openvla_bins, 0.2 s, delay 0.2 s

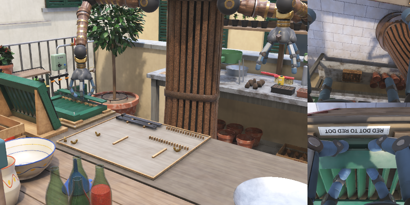R -461 -49 2202, -2 95 32, 15 32 -94, 61, tips 0 -40 178, 40 -1 178, -2 40 178, -41 2 178. L 589 -175 1608, 0 95 31, -95 9 -29, 195, tips 0 110 179, 110 0 179, 0 -110 179, -110 0 179. Base. Camera 728, 1 -95 -31

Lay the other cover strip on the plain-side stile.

128 130 128 128 129 129 59 128 128 128 128 128 128 128 128 128 128 128 128 128 128 128 128 128 128 255 128 128 128 128 128 128 128 128 128 128 128 128 128 128 128
